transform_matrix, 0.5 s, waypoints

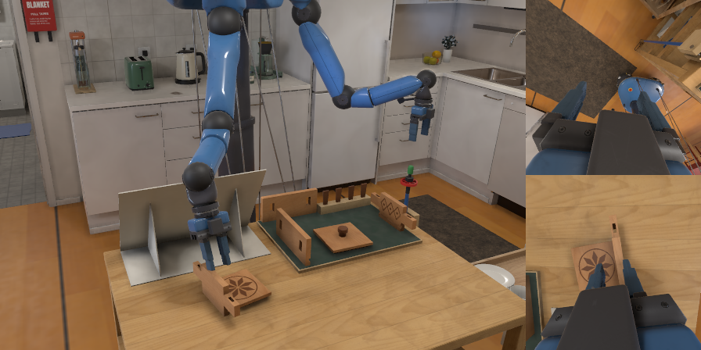R 494 -692 120, 39 -9 -92, -24 -97 0, 34. L 482 413 189, 0 0 -100, 0 -100 0, 94. Base. Camera 1283 -1390 809, -62 68 -39, 74 68 1
right matrix: 0.891 -0.235 0.387 0.494 -0.217 -0.972 -0.090 -0.692 0.398 -0.004 -0.917 0.120; gripper: 0.034
left matrix: 1.000 0.001 0.003 0.482 0.001 -1.000 0.002 0.413 0.003 -0.002 -1.000 0.189; gripper: 0.094
base: 0.000 0.000 0.000

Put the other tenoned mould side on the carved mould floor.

right matrix: 0.890 -0.284 0.356 0.555 -0.257 -0.959 -0.121 -0.502 0.375 0.016 -0.927 0.141
left matrix: 1.000 0.001 0.004 0.482 0.001 -1.000 0.003 0.413 0.004 -0.003 -1.000 0.189
